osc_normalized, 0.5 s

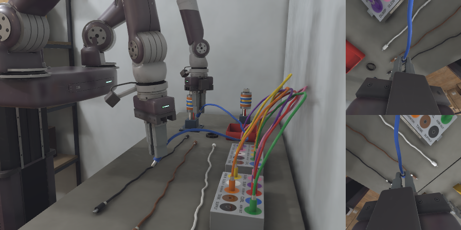R 400 -181 1043, 6 9 -99, 78 -63 -1, 13. L 395 306 1047, 2 -2 -100, -76 -65 0, 12. Base. Camera 612 -810 1257, -27 94 -20, 96 27 0

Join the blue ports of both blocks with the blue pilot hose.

[0.144, -0.023, 0.068, 0.297, -0.298, -0.306, 0.99, 0.152, -0.372, 0.066, -0.300, -0.286, 0.285, 1.00, 0.000, 0.000, 0.000]
